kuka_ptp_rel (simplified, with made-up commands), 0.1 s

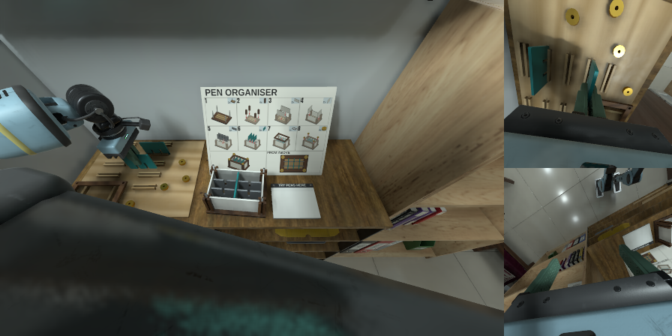R joints 17 120 29 130 -50 90 -132, 290 -320 359, 0 0 -100, 0 100 0, 110. L joints 81 83 -72 108 -96 83 -50, 394 477 99, 0 0 -100, -96 -27 0, 4. Torso joints 471. Base. Head 15 53. Camera 141 19 542, 58 15 -80, 26 -97 0

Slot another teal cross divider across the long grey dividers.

L: PTP_REL {A1 1.67, A2 0.01, A3 1.81, A4 0.48, A5 1.53, A6 3.42, A7 -0.14}
L: GRIP(0.2)
